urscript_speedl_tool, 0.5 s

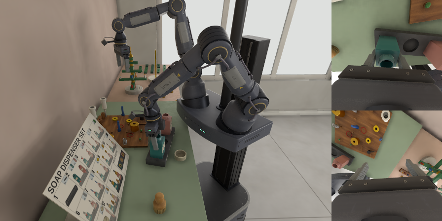R -244 366 1125, 0 100 0, -54 0 84, 110. L -36 574 703, 14 99 -3, 20 0 98, 56. Base. Camera 672, 0 50 86, 100 0 0

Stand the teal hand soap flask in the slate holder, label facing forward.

speedl(in_tool([0.000, 0.000, 0.000, 0.00, 0.00, 0.00]), a=5) # right
rq_move(0) # right
speedl(in_tool([0.001, -0.001, 0.001, 0.00, 0.00, 0.00]), a=5) # left
rq_move(91) # left
set_base([0.000, 0.000, 0.000])
